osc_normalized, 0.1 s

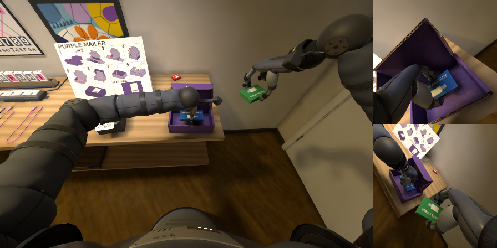R 501 -231 1056, 0 0 -100, 86 51 0, 46, tips 17 16 124, 24 77 125, 6 77 125, -10 43 56, -22 42 51. L 570 -23 861, 0 0 -100, -100 2 0, 50, tips 15 -15 125, 24 -80 125, 6 -80 125, -10 -43 56, -22 -42 51. Base. Head 0 52. Camera 126 0 1360, 61 0 -79, 0 -100 0

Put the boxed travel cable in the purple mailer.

[0.000, 0.000, 0.000, 0.000, 0.000, 0.000, 0.35, 0.000, 0.000, 0.000, 0.000, 0.000, 0.000, 0.000, 0.000, 0.000, 0.000, 0.000, 0.000, 0.000, 0.000, 0.000, 0.006, 0.005, -0.066, 0.000, 0.000, 0.000, 0.28, 0.000, 0.000, 0.000, 0.000, 0.000, 0.000, 0.000, 0.000, 0.000, 0.000, 0.000, 0.000, 0.000, 0.000, 0.000, 0.000, 0.000, 0.000, 0.000, 0.000]
